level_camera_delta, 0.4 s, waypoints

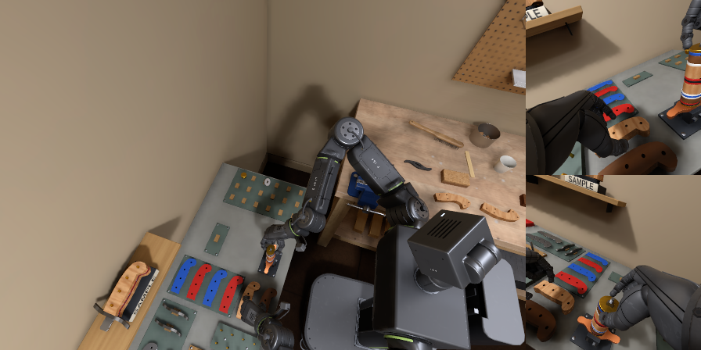R 18 964 280, -14 92 -37, -95 -2 31, 19, tips 13 17 104, 12 60 105, 5 37 53, -8 36 47, -18 35 43. L -35 1039 127, 10 92 39, 93 5 -37, 24, tips 13 -14 104, 13 -64 106, 6 -36 62, -8 -34 55, -18 -33 50. Base. Camera 1122, -1 86 51, 100 1 0

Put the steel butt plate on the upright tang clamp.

R501501507499500500505t500498500i500505500m500499508r500499505l501498506 L500500500500500500500t500500500i500500500m500500500r500500499l500500500 B500500500
